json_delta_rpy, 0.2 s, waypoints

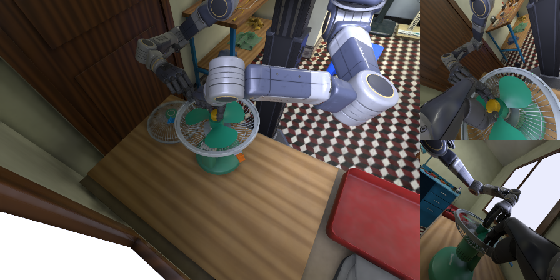R 432 -132 229, 17 63 -76, 19 74 65, 0, tips 14 41 123, 24 54 125, 6 55 125, -10 42 58, -22 41 53. L 465 0 251, 0 -1 -100, 57 82 -1, 23, tips 16 -28 124, 23 -66 125, 6 -66 125, -10 -43 56, -22 -42 51. Base. Camera 788 240 686, -44 -38 -82, -56 82 -8

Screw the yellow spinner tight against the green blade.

{"right": {"position": {"x": 0.0, "y": 1.2, "z": -4.1}, "rotation": {"roll": -0.2, "pitch": 0.2, "yaw": 0.2}, "thumb": {"thumb_x": 2.3, "thumb_y": 12.3, "thumb_z": -4.8}, "index": {"index_x": -2.2, "index_y": -10.0, "index_z": -4.0}, "middle": {"middle_x": -0.1, "middle_y": -8.3, "middle_z": -3.6}, "ring": {"ring_x": 0.0, "ring_y": 0.1, "ring_z": -0.3}, "little": {"little_x": 0.3, "little_y": 0.1, "little_z": 0.0}}, "left": {"position": {"x": -0.2, "y": -0.8, "z": -0.3}, "rotation": {"roll": 0.6, "pitch": -0.4, "yaw": -24.2}, "grip": 0.09, "thumb": {"thumb_x": 0.0, "thumb_y": -18.1, "thumb_z": -5.0}, "index": {"index_x": -0.9, "index_y": 7.3, "index_z": -1.8}, "middle": {"middle_x": 0.0, "middle_y": 6.9, "middle_z": -2.5}, "ring": {"ring_x": -0.5, "ring_y": 0.5, "ring_z": 0.2}, "little": {"little_x": 0.6, "little_y": 0.7, "little_z": 0.3}}}
